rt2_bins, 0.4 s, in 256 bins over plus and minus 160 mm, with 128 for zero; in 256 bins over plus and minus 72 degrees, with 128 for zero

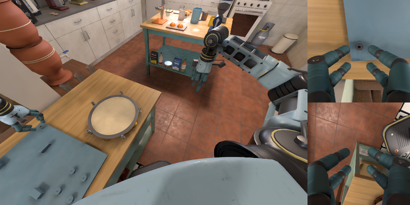R 461 -380 150, 0 0 -100, -90 44 0, 30, tips 19 -23 130, 19 23 131, -19 23 131, -19 -23 131. L 521 503 43, 0 0 -100, -73 69 0, 30, tips 19 23 131, 19 -23 131, -19 -23 131, -19 23 131. Base. Head -18 54. Camera 123 -22 547, 55 -18 -82, -30 -95 0

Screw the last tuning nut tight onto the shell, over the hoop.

0 128 128 128 128 128 128 185 128 128 128 128 128 128 128 128 128 128 128 128 128 128 120 128 128 128 187 128 128 128 128 128 128 128 128 128 128 128 128 128 128 128 128 128
